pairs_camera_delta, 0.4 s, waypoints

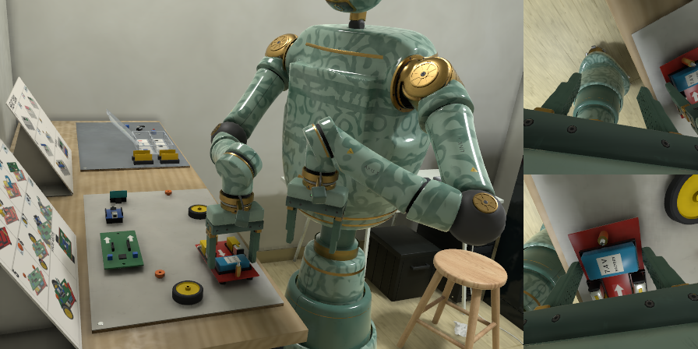R -63 179 1027, -8 94 33, -91 6 -41, 82. L 99 134 971, -8 94 33, -93 -19 31, 78. Base. Camera 1410, 9 -94 -33

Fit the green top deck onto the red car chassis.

R: position x=-9 y=-29 z=-7 rotation rx=-0.7 ry=+7.1 rz=+2.4 grip=+16 | L: position x=+0 y=+0 z=+0 | base forward=+0 left=+0 turn_left=+0.0
